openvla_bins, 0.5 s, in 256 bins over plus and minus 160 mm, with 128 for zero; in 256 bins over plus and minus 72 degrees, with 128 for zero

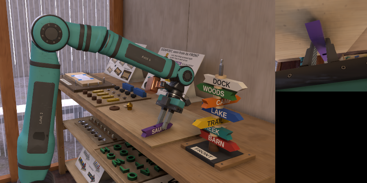R 99 139 1176, -38 92 -10, 67 20 -71, 21. Camera 1288, 1 -97 -26

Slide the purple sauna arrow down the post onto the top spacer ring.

116 67 82 129 98 120 0
